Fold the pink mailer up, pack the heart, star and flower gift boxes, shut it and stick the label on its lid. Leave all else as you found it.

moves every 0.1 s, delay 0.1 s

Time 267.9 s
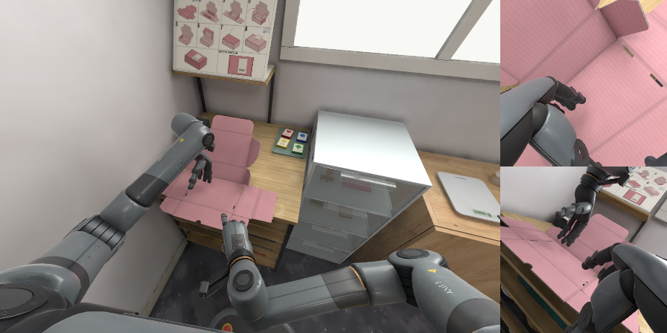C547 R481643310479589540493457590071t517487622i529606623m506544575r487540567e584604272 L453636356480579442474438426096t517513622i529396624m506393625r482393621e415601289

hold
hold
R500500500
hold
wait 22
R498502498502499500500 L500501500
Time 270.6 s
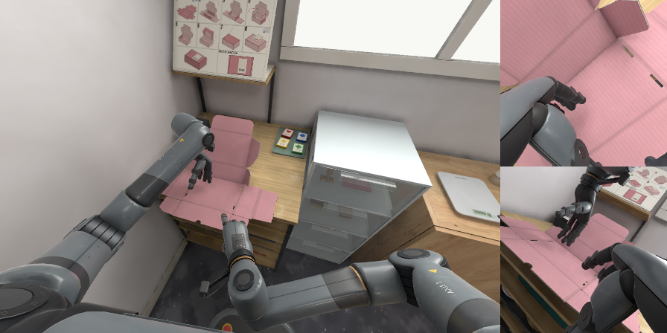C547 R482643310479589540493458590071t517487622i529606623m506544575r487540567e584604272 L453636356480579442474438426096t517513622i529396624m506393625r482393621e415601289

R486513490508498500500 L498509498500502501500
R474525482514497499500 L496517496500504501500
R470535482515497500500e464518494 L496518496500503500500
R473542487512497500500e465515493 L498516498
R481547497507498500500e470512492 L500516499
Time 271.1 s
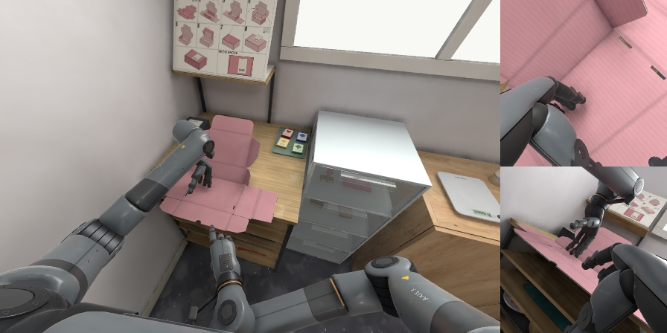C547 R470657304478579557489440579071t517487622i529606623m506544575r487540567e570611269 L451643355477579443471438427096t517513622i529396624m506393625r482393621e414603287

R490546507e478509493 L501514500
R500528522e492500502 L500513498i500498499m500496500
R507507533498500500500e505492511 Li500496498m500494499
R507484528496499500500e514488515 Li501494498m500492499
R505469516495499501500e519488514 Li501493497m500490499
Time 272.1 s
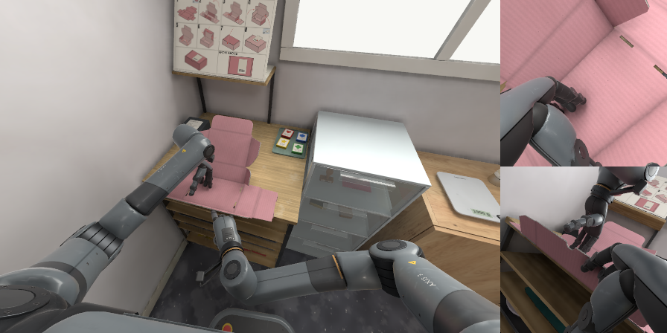C547 R472650324471586543487452587068t517487622i528599625m506544575r487540567e577602279 L452644357478581446471442424096t517513622i529397624m506397624r482393621e414603287

R510497532495500502500i501510497e509489507 L498512497497501501500i501490496m500486498
R510501516i501512496e508494502 L497515493502501499500
R509500499i501509497 L496517490507500496500i501492496m500487498
R508500491i501504498 L495518488510500495500m500486498
R509500489i500500499 L495519486510500495500i500498499m500486499
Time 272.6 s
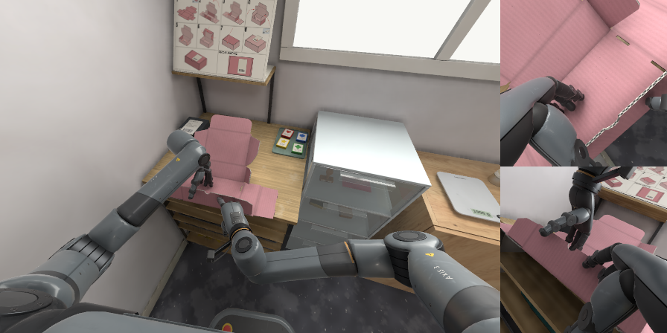C547 R477648328469587539487455589072t517487622i529608622m506544575r487540567e582599280 L451646355483590461467457416096t517513622i530390622m506394624r482393621e408607277

R509501488i500498501 L495519486510500495500i500503501m500486499
R508501489i500497501 L496519488508500495500i500503501
R504501495i500495502 L498517492503500497500i500502501
R503502499i500495501 Lm500492499
R505505492i500495501 L500513499m500495500
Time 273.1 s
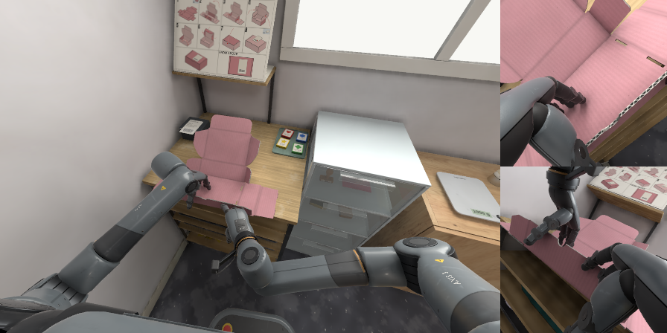C547 R480648323470587540488455589069t517487622i529601624m506544575r487540567e586599277 L450649352491598480465478409096t517513622i529395624m506387624r482393621e403610262

R510507483i500496501e509501492 Lm500496500
R516509480499500502500i500503500e515499490 Lm500496501
R522510484498501503500i501506499e520497486 Lm500497501
R528512488497502505500i501506499e525495483 Lm500498501
R530511493498502507500e526491483 Lm500499500
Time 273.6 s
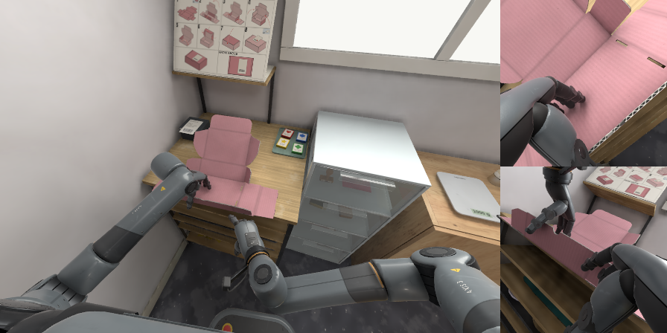C547 R490652313466586538491457590070t517487622i529604624m506544575r487540567e595598270 L450649352491598481465478409096t517513621i529394624m506389624r482393621e403610262

R520508497498501505500e517493489 Lt499499500m500499500
Re506497496 Lm500500501
Lt500498500m500501501
Lt500497501
Lt500497501m500502501
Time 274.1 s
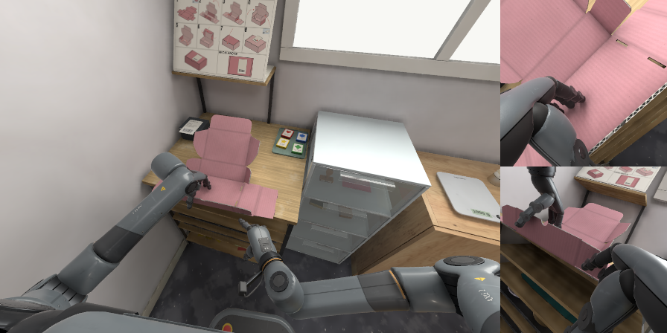C547 R495654312463585537494458590070t517487622i529604624m506544575r487540567e599596267 L450649352491598480465478409096t517512621i529394624m506389624r482393621e403610262

Lt500496502m500503502
R500501503 Lt500495502
R499501504 Lt500494501m500504502
Lt501495501m500505503
R500501503500500500500 Lm500506503
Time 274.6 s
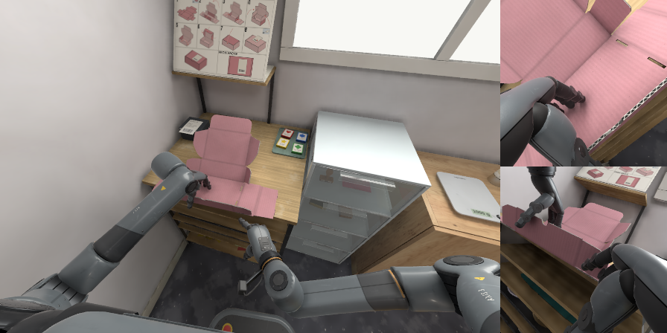C547 R495654313463585537494458590070t517487622i529604624m506544575r487540567e599596268 L450649352490597480465478409096t517509622i529394624m506389624r482393621e403610262

R500501502 Lm500506503
Lt500499500m500506502
Lm500507502
hold
Lm500508503
hold
Lm500509503
hold
hold
Lm500510503
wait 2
Lm500511503
hold
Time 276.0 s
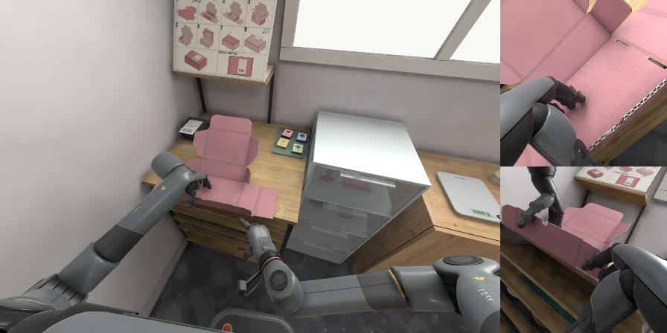C547 R495654313463585538494457590070t517487622i529604624m506544575r487540567e599596267 L450649352491598480465478409096t517508622i529394624m506391624r482393621e403610262

hold
Lm500512502
hold
hold
Lm500512503
Lm500513503
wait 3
Lt501500500m500514503
hold
R500501502
R506500510500498500500
R515497522500497500500 Lm500514503
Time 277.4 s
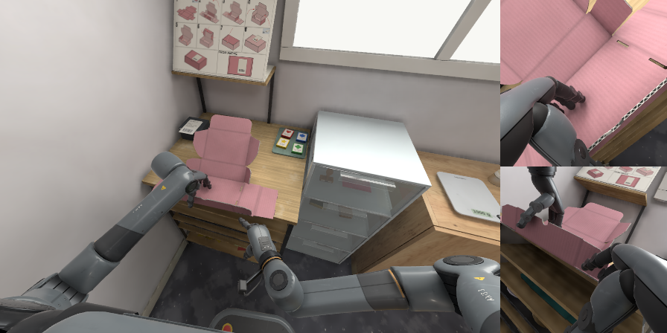C547 R496654314463585537493457590070t517487622i529604624m506544575r487540567e600595267 L450649352491598480465478409096t518509622i529394624m506392624r482393621e403610262

R516496530500497500500e512480508 Lt500499500m500515503
R511496534500498500500
R500497535
R488497533i500503499 Lm500515503
R478498528e480502519 Lt499500500
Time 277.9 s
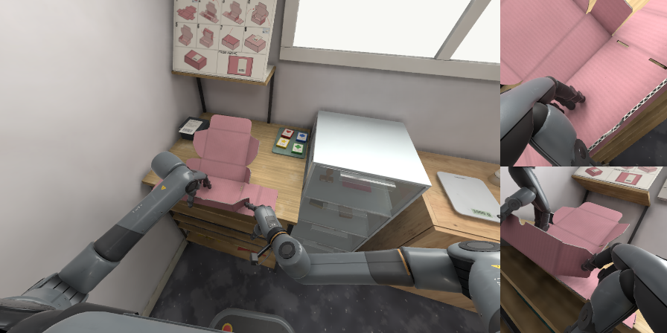C547 R498652331461585536490457590070t517487622i529603625m506544575r487540567e600590273 L450649352491598480465478409096t518508622i529394624m506392624r482393621e403610262

R471499521i501504499e475505520 Lm500515503
R468500511i500503499e475508515 Lm500515503
R470501502i500503499
R495500496 Lt500499500
R529500493e525490489
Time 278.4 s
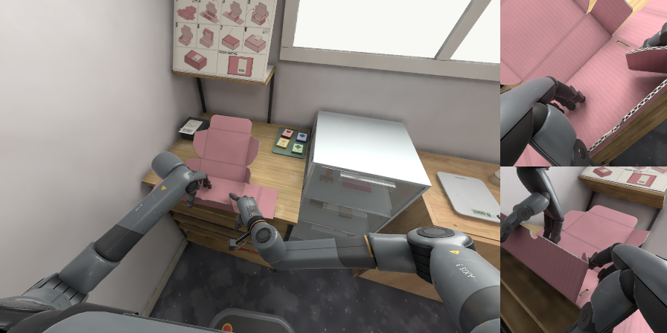C547 R487652335461585536491457590072t517487622i529607623m506544575r487540567e591593279 L450649352491598480465478409096t517509622i529394624m506393624r482393621e404610262

R541502482502501499500e533490480
R534504466505504499500i500499501e526501473
R521506456510507498500i500498501e513514472
R510506455513509497500e499524474
R502505468510507498500e494521482
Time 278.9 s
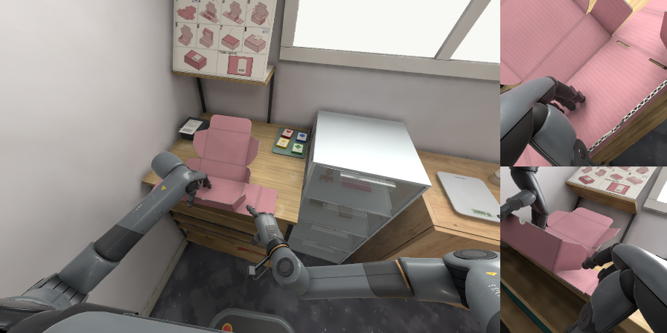C547 R502652318468580551497446584071t517487622i529606623m506544575r487540567e601595266 L450649352491598480465478409096t517509622i529394624m506393625r482393621e403610262

R500503487e495510493
R499502498501501500500
hold
Lm500513503
hold
hold
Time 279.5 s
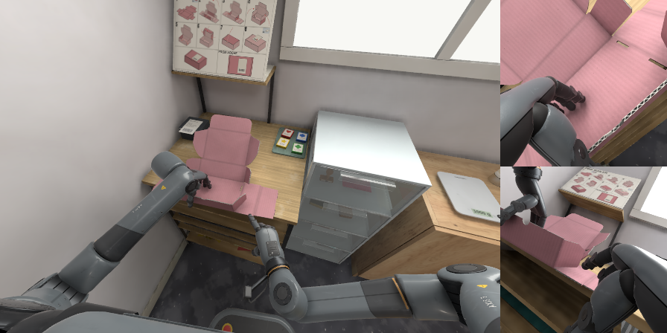C547 R502653315470578555500442582071t517487622i529606624m506544575r487540567e600598264 L450649352491598480465478409096t518508622i529394624m506394625r482393621e403610262

Lt501499500
Lm500512502
hold
hold
hold
R500500501
hold
Lm500511502
hold
hold
Lt500500501
hold
hold
Lt500498500m500511503
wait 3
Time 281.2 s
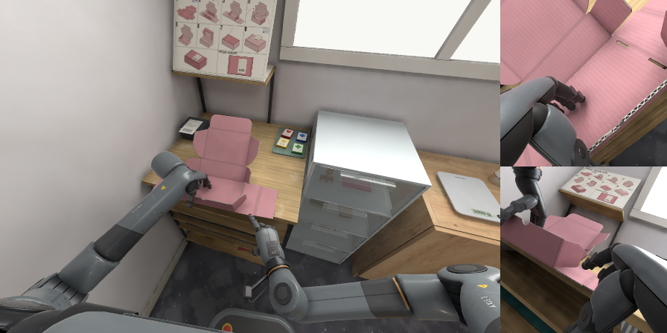C547 R502653315470578555500442582071t517487622i529606624m506544575r487540567e600598264 L450649352491598480465478409096t518509622i529394624m506393625r482393621e403610262

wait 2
Lt499499501
Lm500510503
R498503501501501500500
R494513500506503498500 L498515495t500498500
R491523499511505497500 L498518495
R493531503508504498500 L498518495m500510502
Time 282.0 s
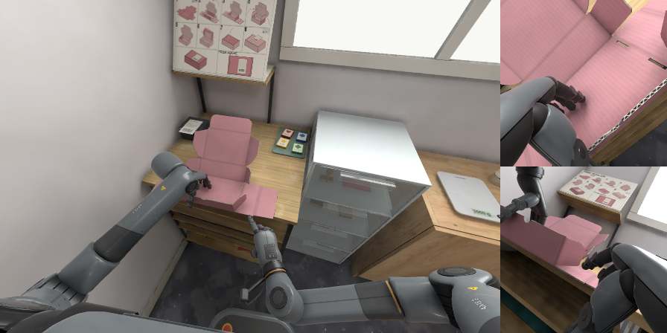C547 R500658315474573563501435576071t517487622i529606624m506544575r487540567e594604263 L450649352491598481465479409096t517509622i529394624m506394625r482393621e403610262

R499534510503502499500e482511501
R504526519
R506512525
R505497523 Lm500509503
R504486519498499500500
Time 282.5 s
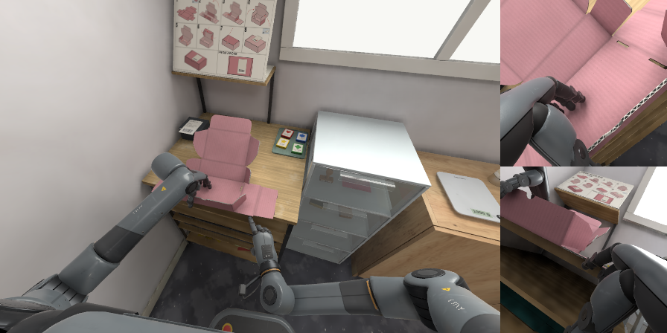C547 R502667323476571566502433574071t517487622i529605624m506544575r487540567e589606265 L450649353491598481465479409096t517509622i529394624m506394624r482393621e403610262

R502478518495499503500
R501475518491499505500e515482510 Lm500509503
R497475519488498506500i500503499
R493475519486498507500i501505498
R491478519486498508500i501505498
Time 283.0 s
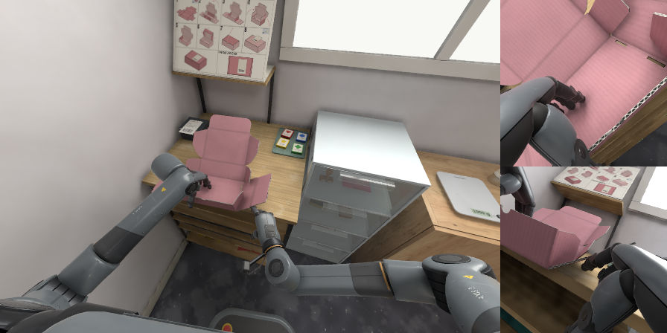C547 R501655332467579552506447585070t517487622i529604624m506544575r487540567e597597270 L450649352491598482465480409096t518509622i529394624m506393624r482393621e403610262

R489479518487498508500
R488479518488499507500e501486514
R486478518490500506500i501506498e498487515
R488474515494501503500e496489513
R489471510498502501500i501506498e496491512
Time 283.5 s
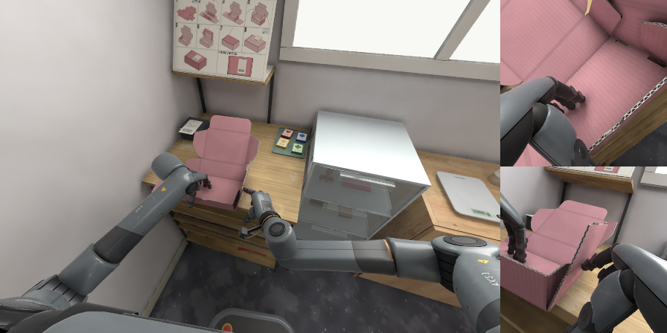C547 R495643339457583536510465593071t517487622i529606623m506544575r487540567e597590276 L450649352491598482465480409096t518509622i529394624m506393624r482393621e403610262

R490469508500504499500e495492513
R491471507500504498500e494492512 Lm500510504
R495482506i500501500 Lt498499501
R498495503
R499501502i500499500 Lt498498500
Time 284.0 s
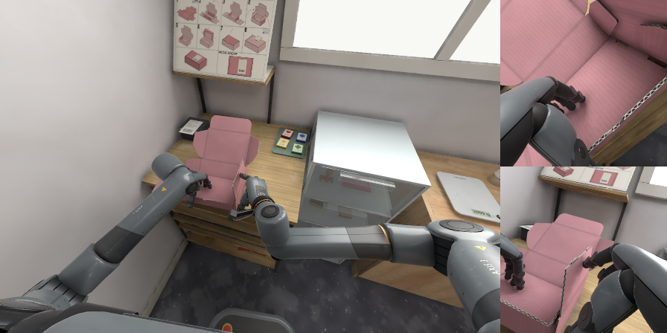C547 R492630342460583538514465593072t517487622i529608623m506544575r487540567e595587281 L450649353491598482465480409096t517511622i529394624m506393625r482393621e403610262

Lt499497500m500510503
Ri500498501
hold
Ri500498501 Lm500509502
R498503502i500498501
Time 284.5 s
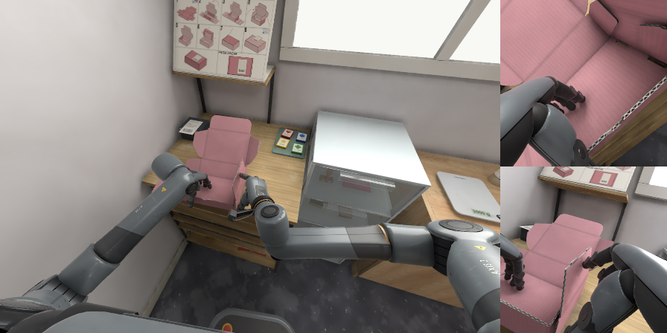C547 R492630342460583538514465593072t517487622i529607623m506544575r487540567e595587281 L450649353491598482465480409096t517509622i529394624m506393625r482393621e403610262

Ri500497501
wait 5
Lt500499501
Lt500499500m500509503
hold
hold
R492503508500503499500i500499500
R486506514501506498500
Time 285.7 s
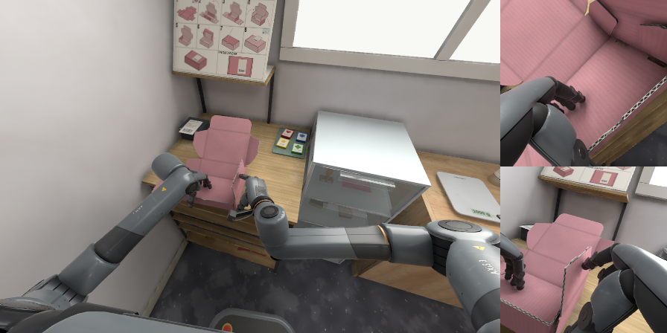C547 R491631343461583539516465592070t517487622i529604624m506544575r487540567e592588282 L450649353491598482465480409096t517508622i529394624m506393624r482393621e403610262

R485507517502506497500
R487506516501504497500
R490506514500502498500i500499500
R493507512i500498501
R493509511t501505502i500497501e492500505 Lt500501501
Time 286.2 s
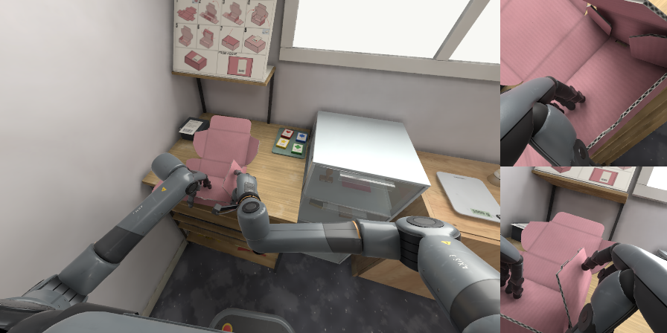C547 R485633349466584543521462590075t516482620i529603624m506544575r487540567e583592285 L450649353491598482465480409096t517508622i529394624m506393624r482393621e403610262

R493510510i500496501 Lt500504501
R492511508t501508503 Lt500504500
R492512506t501509503i500498500
R496509505t501509503i500498500 Lt500501500
R498506504500500500500i500497501
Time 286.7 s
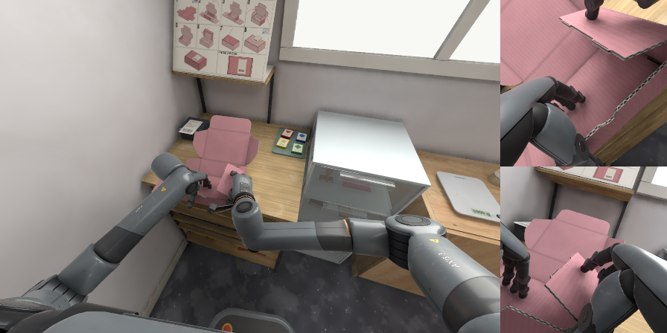C547 R482637351466584543521462590069t517486622i528599625m506544575r487540567e579593286 L450649353491598482465480409096t517512622i529394624m506393624r482393621e403610262

Rt501506502
R499504504t501506502i499496501
Ri499495501
hold
hold
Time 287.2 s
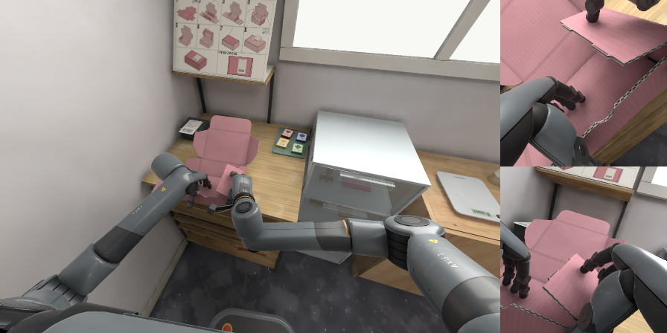C547 R482637351466583543521462590067t517488622i528598625m506544575r487540567e579593286 L450649353491598482465480409096t517513622i529394624m506393624r482393621e403610262

Ri499495501
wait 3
Ri499495501
Rt501505501
Ri499494501
Rt501504501
hold
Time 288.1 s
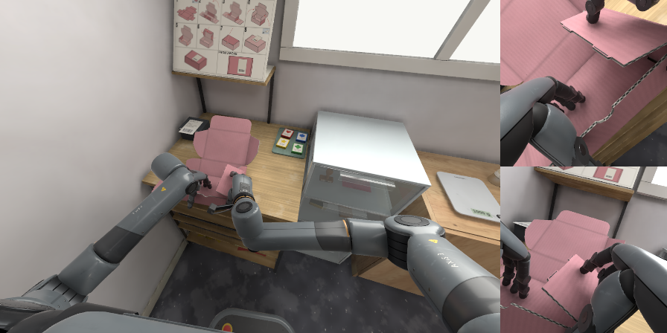C547 R482637351466583543521462590066t517488622i528596626m506544575r487540567e579593286 L450649353491598482465480409096t517513622i529394624m506393624r482393621e403610262

hold
hold
Lm500508503
hold
Ri499494501
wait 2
Rt501505501
Rt501506501
hold
Rt501503500
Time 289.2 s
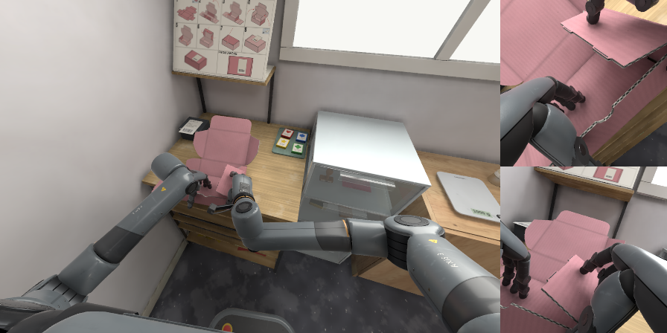C547 R482637351466583543521462590065t517489622i528596626m506544575r487540567e579593286 L450649353491598482465480409096t517513622i529394624m506393624r482393621e403610262

Rt501503500
hold
Rt501504501
hold
hold
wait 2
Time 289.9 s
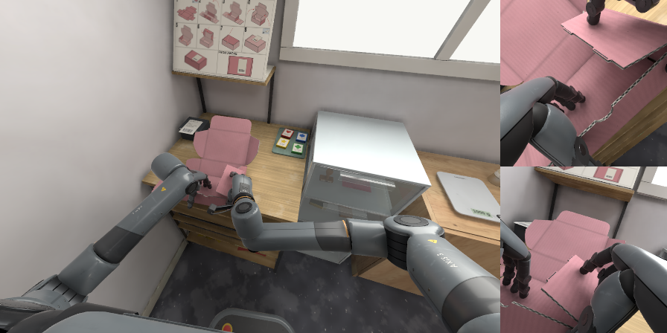C547 R482637351466583543521462590064t517489622i528596626m506544575r487540567e579593286 L450649353491598482465480409096t517513622i529394624m506393624r482393621e403610262

hold
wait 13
L497504491t500492502i500502501m500507503r500503500
L497490488t500487502i499507501m500509501r501508500
L499474493495498501500t500483501i499511501m500514499r501513500
L503460500500496500500t500488500i499512500m500507498r501513500
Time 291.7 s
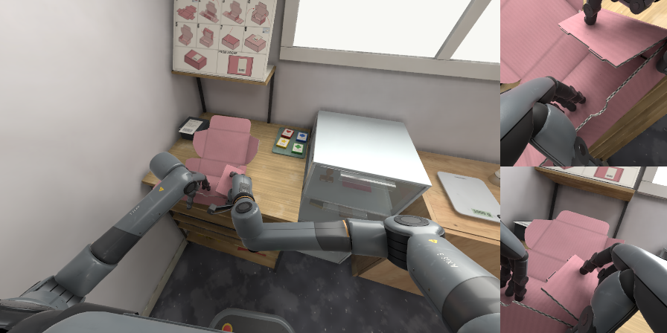C547 R482637351466584543521462590062t518491622i528595626m506544575r487540567e580593285 L449646348490597477465475410086t517503624i528400625m506400626r483399621e402609261

L507453505503495498500t500490500i499511500m500509499r501513500
L510451511505493498500i499512500m500512500r501513500
L513455519507493498500t500494500i499512500m500512500r501512500
L516461525507494497500t500495500i500504500m500510500r500505500
L520471533507495497500i500504500m500505500r500503500
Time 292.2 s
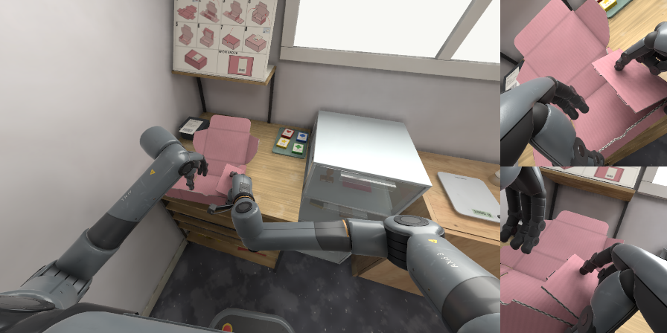C547 R482637351466584543521462590062t518491622i528595626m506544575r487540567e580593285 L454623354495599485474484405057t517490624i527418625m506416625r484418621e404607269

L522480539507496498500t500497500m500503500
L523486543507497498500m500501500
L523488544507498497500t500490499i500506499m500504499
Rt499502500 L524490544507498497500t500498500i500502500m500501500
L524490545507498497500t500501500i500499500
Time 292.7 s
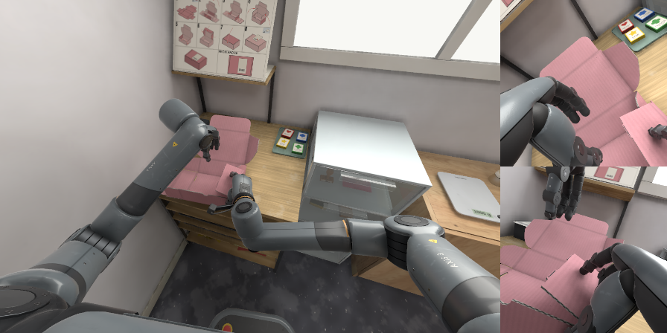C547 R482637351466584543521462590062t518491622i528595626m506544575r487540567e580593285 L467611377501600498481498402041t517482623i526424624m506423624r485421621e417602290

L524490545507498497500
L523491545507498498500m500499500
L524492545507498498500
L524493545507498497500
L525498545506499498500
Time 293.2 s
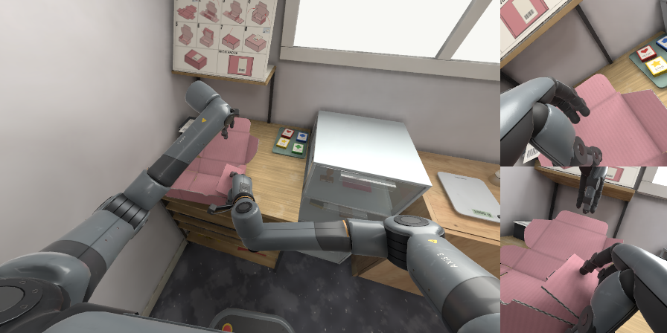C547 R482637351466584543521462590062t518492622i528595626m506544575r487540567e580593285 L480605402506599509485509402046t517484624i526422625m506422624r485421621e431593304

Rt499501501 L524504544
L521512537
L516518526
Rt499502500i500496501 L507524509
L499525494
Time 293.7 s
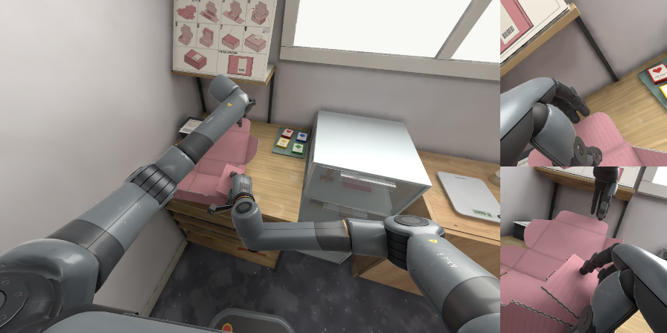C547 R482637351466584543521462590063t518490622i528595626m506544575r487540567e579593285 L491610421506599512485513402046t517485624i526422625m506422624r485421621e445583311

L494511480
L492494470
Ri500499500 L491486466i499512500e474517486
Rt499502500 L491485466i498518500
Rt499502500i500499500 L491484467498500500500
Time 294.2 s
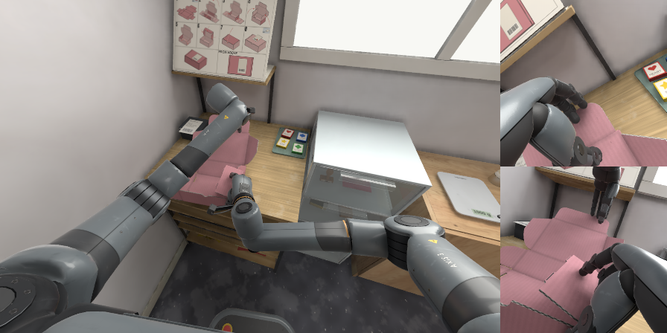C547 R482637351466584543521462590062t517491622i528595626m506544575r487540567e580593286 L488609408507599514486515402048t517485624i527418625m506422624r485421621e434593305

Ri500498500 L492480468i500501500
Ri500498500 L492481466i500497500
L492482466498500501500
Rt500501500 L491486467497500501500
L492489468497500500500
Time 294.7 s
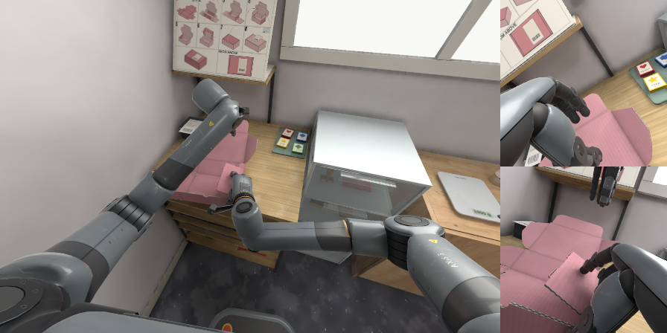C547 R482637351466584543521462590063t517491622i528597625m506544575r487540567e580593285 L484598390507599513486514402046t517485624i526422625m506422624r485421621e427598298

Ri500497501 L492492469496500500500
Ri500496501 L492494469496500501500
Rt501501500 L492496468496501501500
L492497468495501501500
L492497469495500501500
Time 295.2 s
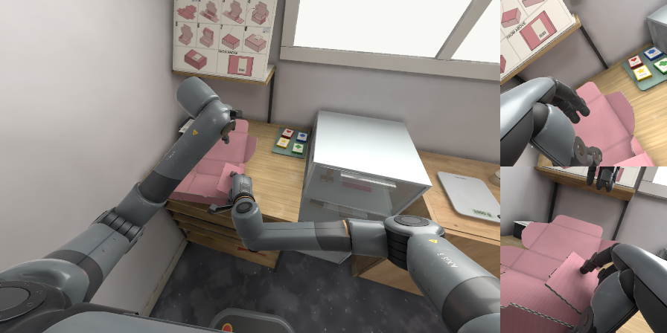C547 R482637351466584543521462590063t517491621i528597626m506544575r487540567e580593285 L480594373506600508486508401047t517485624i526422625m506422624r485421621e423602292

L492497469495500501500
Ri500495501 L492497468495500501500e492504491
L493498470496500501500
L495499482497500501500
Rt501501501 L498500494
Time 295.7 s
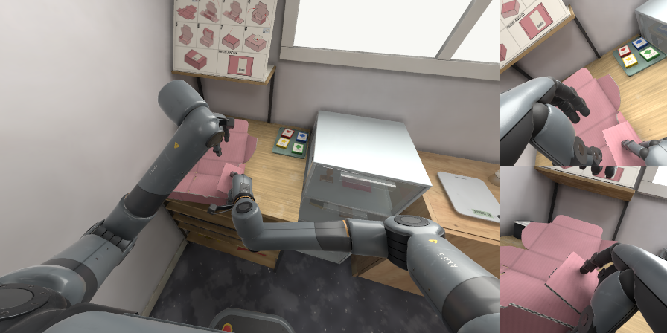C547 R482637351466584543521462590063t517491621i528597626m506544575r487540567e580593285 L476592357505600501486501401047t517485624i526422625m506422624r485421621e420605288

hold
hold
hold
hold
hold
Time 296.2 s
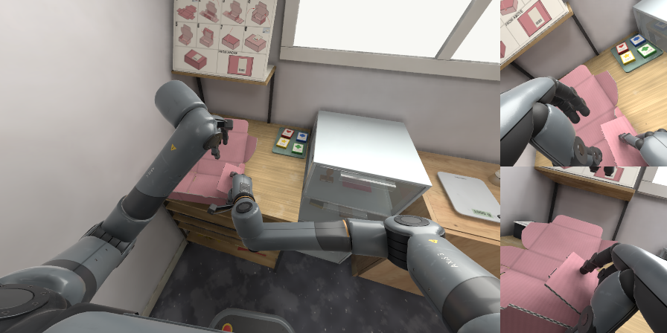C547 R482637351466584543521462590064t518490622i528596626m506544575r487540567e580593285 L476592356505600499486500401047t517485624i526422625m506422624r485421621e420605288

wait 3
Ri500496501
hold
hold
Ri499497500
hold
Ri500498500
hold
Ri500497501
Ri500496501
hold
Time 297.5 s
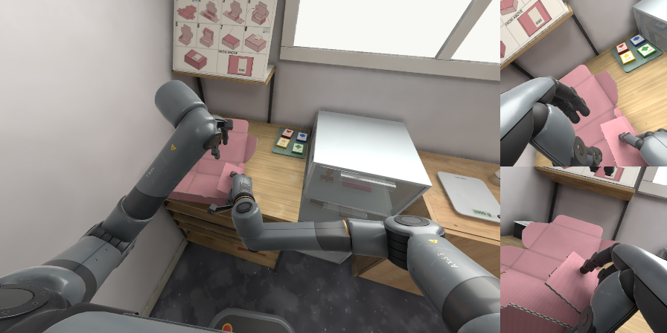C547 R482637351466584543521462590063t518491622i528597626m506544575r487540567e580593285 L476592356505600499486500401047t517485624i526422625m506422624r485421621e420605288

Rt500502500
hold
Rt499502500
Rt499501500
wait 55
L503504520502500500500
L507509540503499499500
Ri500495501 L508512548503499499500
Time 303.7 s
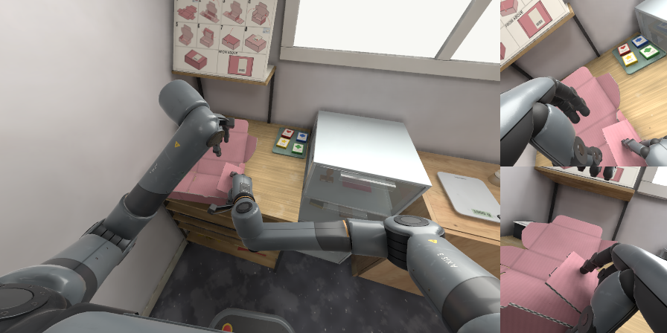C547 R482637351466584543521462590063t517491622i528597626m506544575r487540567e580593286 L478594365505600501486502401047t517485624i526422625m506422624r485421621e421603291

L508512548504499500500
L508511548505499500500
L509511548504499499500
Ri500496501 L509511548504499499500
L508511548505499499500
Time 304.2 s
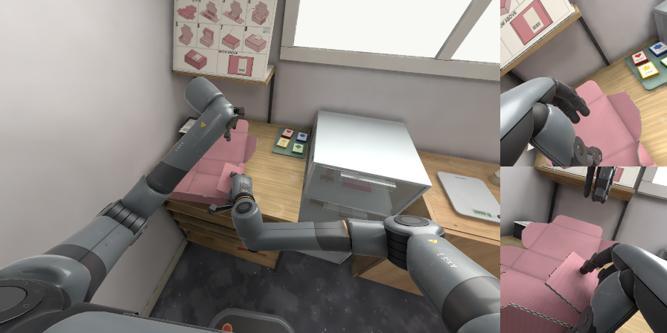C547 R482637351466584543521462590063t517491622i528596626m506544575r487540567e580593285 L482600391506600507488508401047t517485624i526422625m506422624r485421621e428597300

L508511548505499499500
Ri500497500 L508511548505498500500
L508512547504498500500
Ri500498500 L509513547504499499500
L509515547
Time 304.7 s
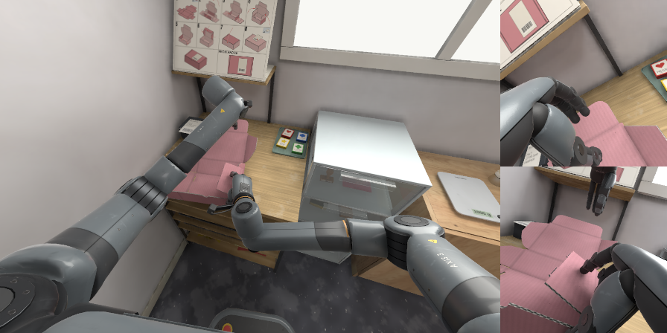C547 R482637351466584543521462590063t517491622i528597626m506544575r487540567e580593285 L487607417506599513491514401047t517485624i526422625m506422624r485421621e440587309

Ri500497501 L509518544502500500500e533465518
L506520532e529470513
Ri500496501 L502522519
L500524507
L500523501
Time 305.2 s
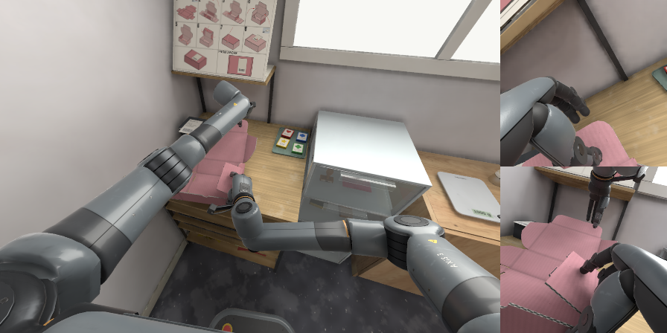C547 R482637351466584543521462590063t517491622i528597626m506544575r487540567e580593285 L489618431506599514491515402047t517485624i526422625m506422624r485421621e454574315

L499515499
hold
Rt500501500 L500501500
Ri500497500
hold
hold
